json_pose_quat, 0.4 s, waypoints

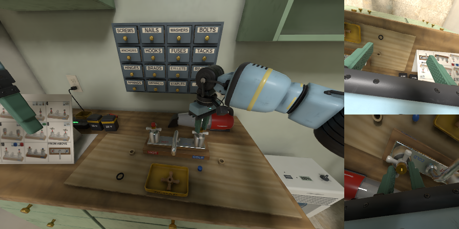R 573 -61 148, 0 0 -100, -64 77 0, 28. L 321 345 323, 0 0 -100, 0 100 0, 110. Base. Head 7 32. Camera 189 11 453, 84 11 -54, 12 -99 0
{"right": {"position": [0.573, -0.061, 0.148], "rotation": [0.002, -0.339, 0.941, 0.001], "gripper": 0.028}, "left": {"position": [0.321, 0.345, 0.323], "rotation": [0.001, -0.001, 1.000, 0.000], "gripper": 0.110}, "base": [0.000, 0.000, 0.000], "head": [0.125, 0.567]}

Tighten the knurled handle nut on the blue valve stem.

{"right": {"rotation": [0.003, -0.088, 0.996, 0.000], "gripper": 0.000}}
